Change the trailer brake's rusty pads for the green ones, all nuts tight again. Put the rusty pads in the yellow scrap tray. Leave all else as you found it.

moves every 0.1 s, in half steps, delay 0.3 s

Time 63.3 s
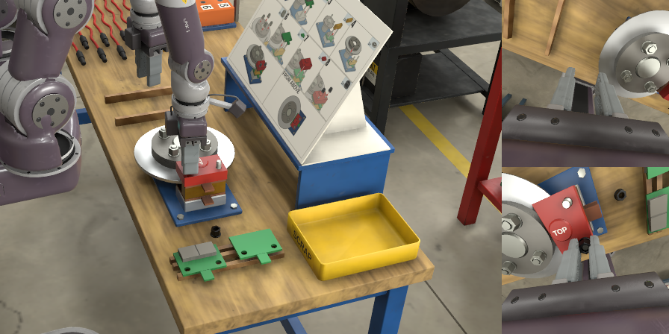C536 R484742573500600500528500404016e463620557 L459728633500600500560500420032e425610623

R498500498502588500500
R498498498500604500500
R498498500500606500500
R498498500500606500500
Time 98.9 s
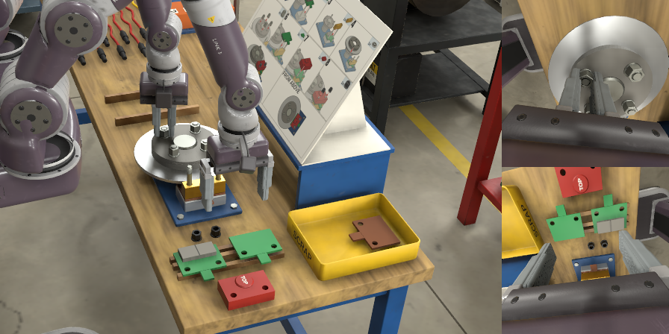C536 R505731536500600500407500464094e473612532 L469746610500600500598500517019e441625611

L496498499502394500500
L496498499502394500500
L496498499500396500500
L496498499500396498500
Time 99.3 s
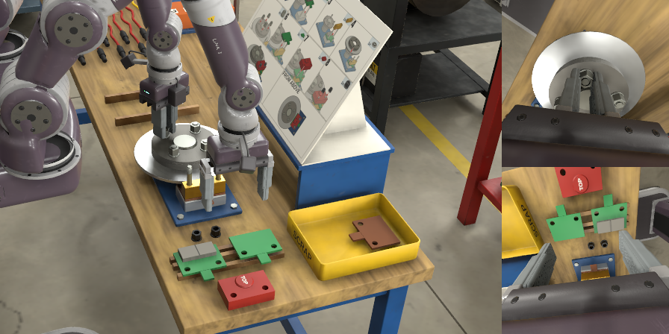C536 R505731536500600500407500464094e473612532 L470746611500600500556501583019e441625611

L496498499500396498500
L496498499500396500500
L496498499500396500500
L496498497500396500500
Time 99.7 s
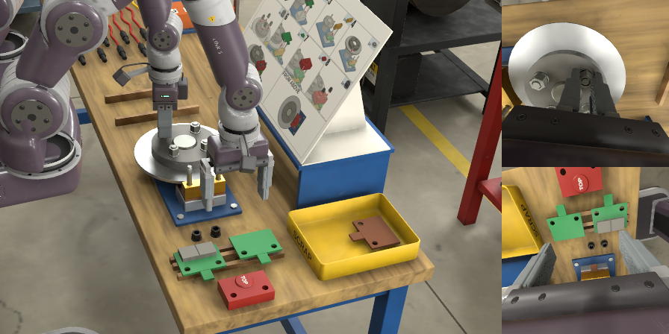C536 R505731536500600500407500464094e473612532 L470746611500600500478500598019e441625611

L496498497500396500500
L496498497500396500500
L496498497500396500500
L498498498500394500500
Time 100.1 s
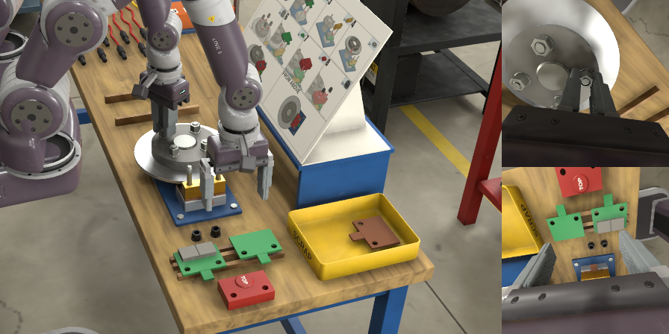C536 R505731536500600500407500464094e473612532 L470746611500600500415500552019e441625611

L498498498500394500500
L498498498500396500500
L498498498500396500500
L498498498500396500500
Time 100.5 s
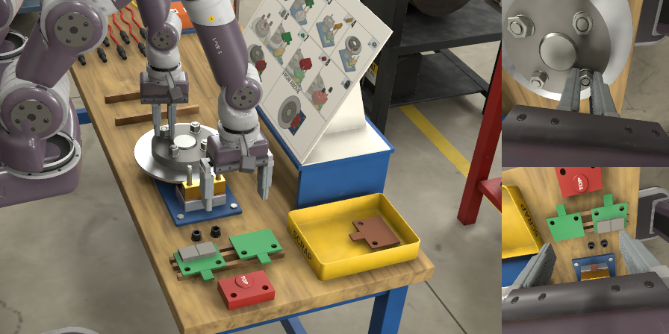C536 R505731536500600500407500464094e473612532 L469746611500600500403500475019e441625611

L498498498500404500513
L500498498500442500500
L500498498500490500500
L498500500500546500500
